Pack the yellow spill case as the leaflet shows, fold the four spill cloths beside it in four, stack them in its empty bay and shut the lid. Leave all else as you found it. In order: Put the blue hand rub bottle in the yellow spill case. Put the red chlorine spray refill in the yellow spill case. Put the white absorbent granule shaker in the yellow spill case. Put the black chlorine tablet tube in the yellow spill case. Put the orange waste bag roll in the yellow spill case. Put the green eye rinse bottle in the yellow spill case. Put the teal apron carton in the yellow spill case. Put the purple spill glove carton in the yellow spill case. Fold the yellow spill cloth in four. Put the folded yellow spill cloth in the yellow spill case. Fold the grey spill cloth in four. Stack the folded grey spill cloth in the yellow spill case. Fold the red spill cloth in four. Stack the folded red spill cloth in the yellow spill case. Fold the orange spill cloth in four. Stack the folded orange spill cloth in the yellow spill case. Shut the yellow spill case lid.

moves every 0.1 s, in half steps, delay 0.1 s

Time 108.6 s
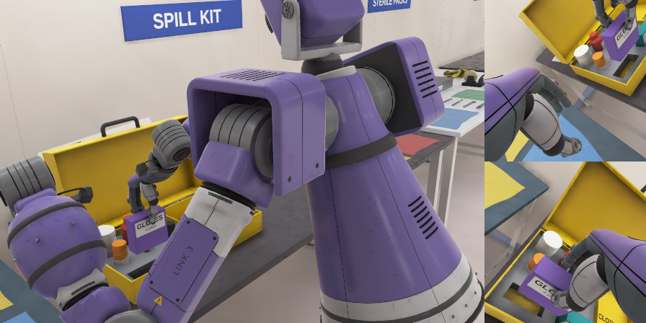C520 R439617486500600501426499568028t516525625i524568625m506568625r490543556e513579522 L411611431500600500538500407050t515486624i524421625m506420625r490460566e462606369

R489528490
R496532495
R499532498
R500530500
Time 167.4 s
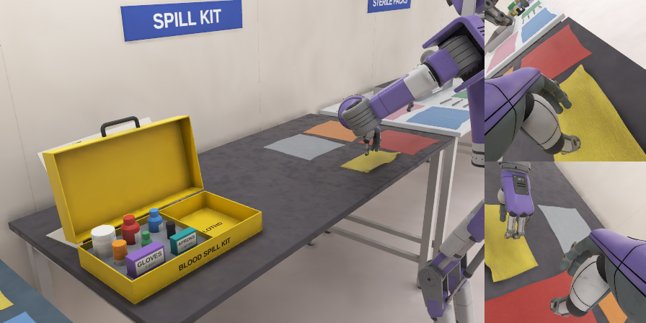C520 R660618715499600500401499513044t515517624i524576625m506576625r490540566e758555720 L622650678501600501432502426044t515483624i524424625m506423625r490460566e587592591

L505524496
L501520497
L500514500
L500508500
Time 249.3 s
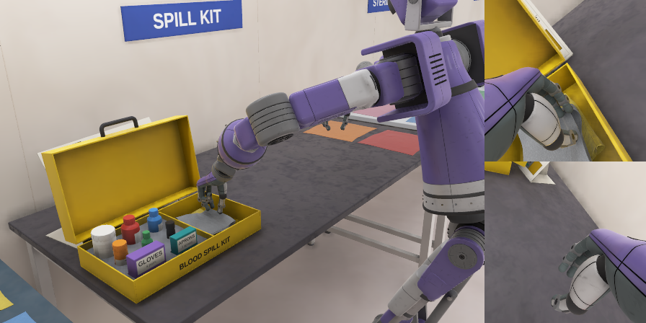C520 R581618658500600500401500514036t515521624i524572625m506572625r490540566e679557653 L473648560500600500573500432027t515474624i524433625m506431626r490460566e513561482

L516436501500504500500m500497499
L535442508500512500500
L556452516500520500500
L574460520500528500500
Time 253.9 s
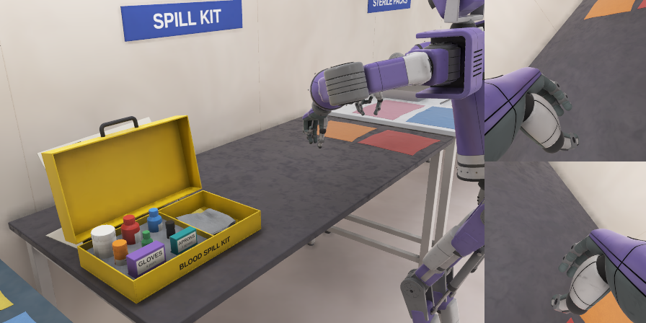C520 R626618708500600500401500514036t515521624i524572625m506572625r490540566e724557703 L559619620499600500530500405036t514479624i524428625m506428625r490460566e561552524

B501458500
B501458500
B500457500
B500458500
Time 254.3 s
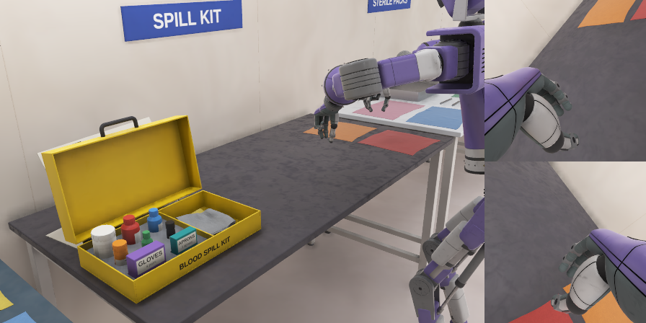C520 R638618721500600500401500514036t515521624i524572625m506572625r490540566e735557717 L571619633499600500530500405036t514479624i524428625m506428625r490460566e573552537

B500459500
B500458500
B500458500
B501458500
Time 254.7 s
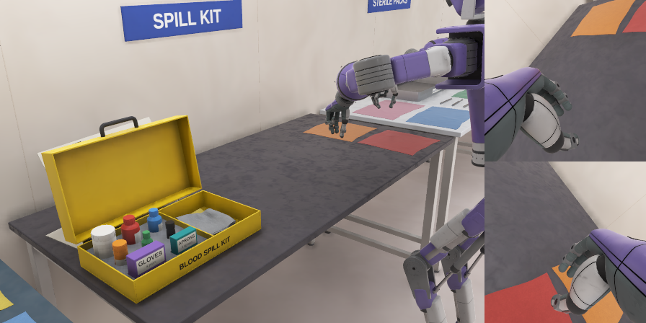C520 R650618734500600500401500514036t515521624i524572625m506572625r490540566e747557730 L583619646499600500530500405036t514479624i524428625m506428625r490460566e584552550

B501460500
B500460501
B500462501
B500462500
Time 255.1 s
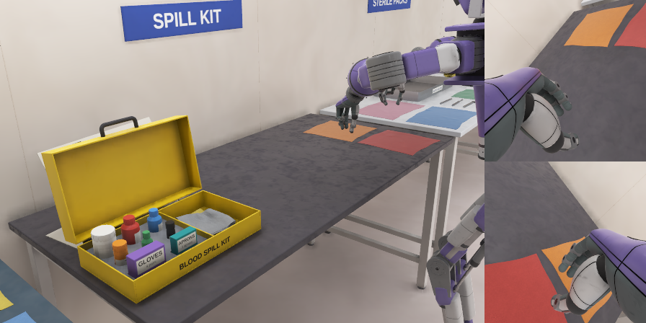C520 R661618747500600500401500514036t515521624i524572625m506572625r490540566e759557743 L594619659499600500530500405036t514479624i524428625m506428625r490460566e596552563

B500463500
B500463500
B501465500
B501466500
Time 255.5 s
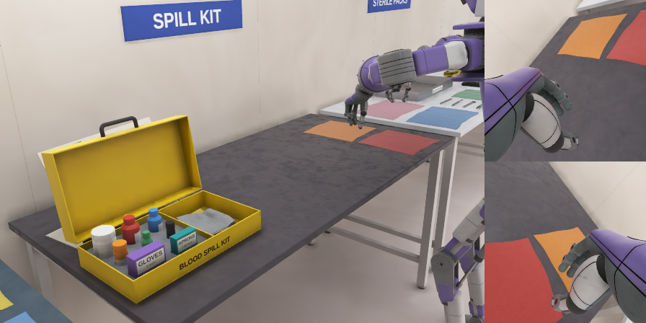C520 R672618759500600500401500514036t515521624i524572625m506572625r490540566e769557755 L605619671499600500531500405036t514479624i524428625m506428625r490460566e607552575

B500468500
B500470500
B500470500
B500471500
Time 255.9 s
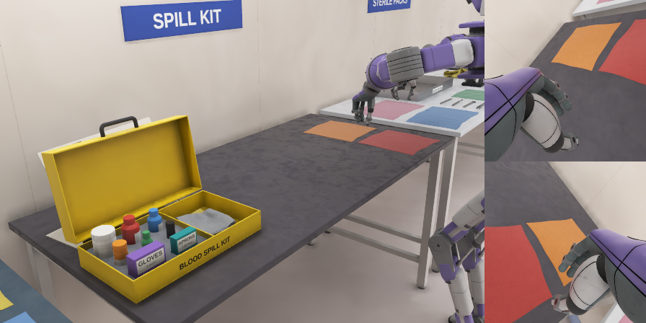C520 R681618769500600500401500514036t515521624i524572625m506572625r490540566e779557765 L614619681499600500531500405036t514479624i524428625m506428625r490460566e616552585

B500473500
B500476500
B500477500
B500479500
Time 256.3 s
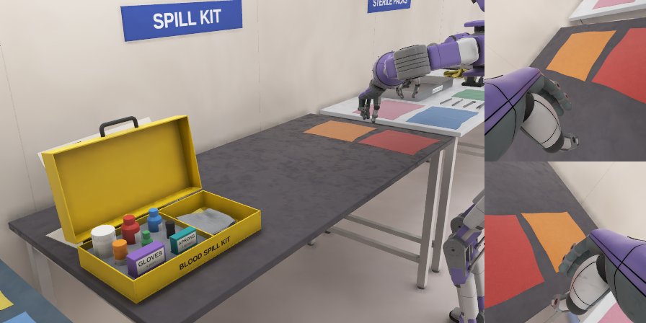C520 R689618778500600500401500514036t515521624i524572625m506572625r490540566e786557774 L622619690499600500531500405036t514479624i524428625m506428625r490460566e624552594

B500480500
B500482500
B500484500
B500486500
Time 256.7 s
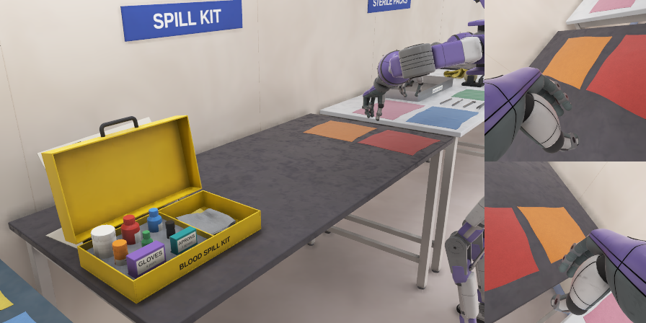C520 R695618784500600500401500514036t515521624i524572625m506572625r490540566e792557780 L628619696499600500531500405036t514479624i524428625m506428625r490460566e629552600

B500488500
B501490500
B501492500
B500495500
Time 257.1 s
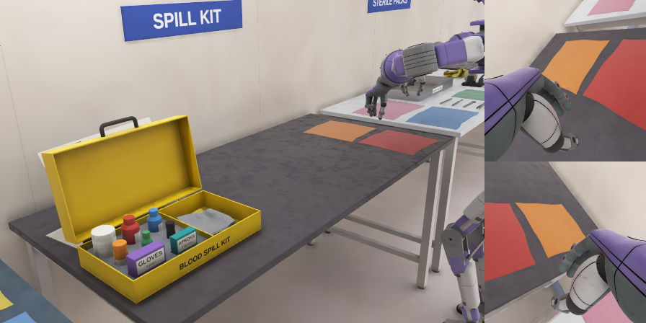C520 R698618788500600500401500514036t515521624i524572625m506572625r490540566e795557784 L631619700499600500531500405036t514479624i524428625m506428625r490460566e633552604

B500497500
hold
hold
hold
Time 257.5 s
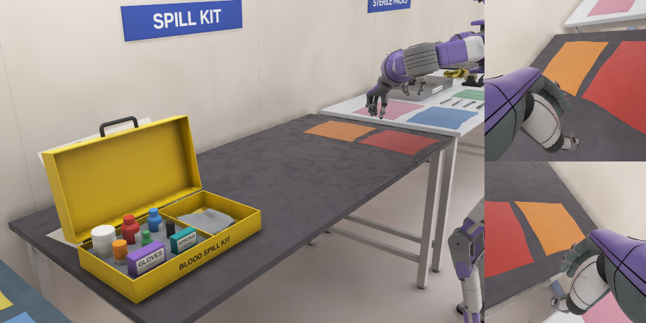C520 R699618789500600500401500514036t515521624i524572625m506572625r490540566e796557785 L632619701499600500531500405036t514479624i524428625m506428625r490460566e634552605

R498506492500504500500 L504506505500496500500
R496512482500510500500 L513512509500494500500
R494522468500516500500 L523524516500488500500
R490530456500522500500 L528534522500482500500
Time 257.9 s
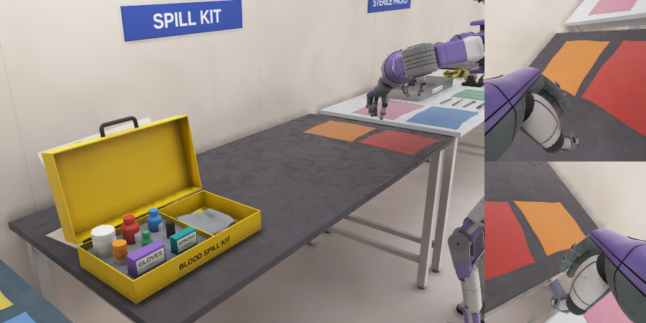C520 R698619787500600500401500517036t515521624i524572625m506572625r490540566e796557785 L633620702499600500533500405036t514479624i524428625m506428625r490460566e633553607

R487538444500528500500 L538542529500478500500
R485542436500534500500 L545548534501474502500
R484544434501536502500 L548552535503472501500
R485542436501534502500 L546550536503474501500
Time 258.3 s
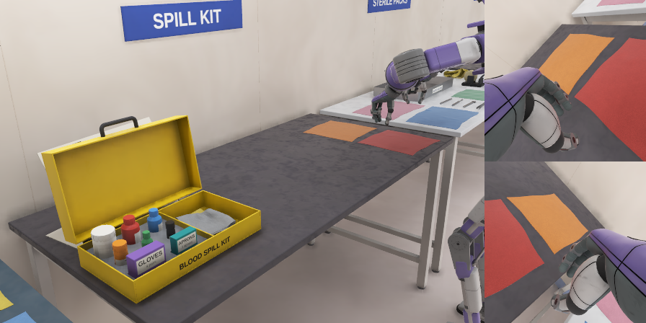C520 R696627776500600500407500536036t515521624i524572625m506572625r490540566e791563786 L640629708499600500547500412036t514479624i524428625m506428625r490460566e630560616

R485542436501534502500 L541546531502476499500e497548568
R485540436501534502500 L535544528502478499500e500542562
R485538441500530500500 L525540521500484500500
R487536449500526500500 L519536517500488500500
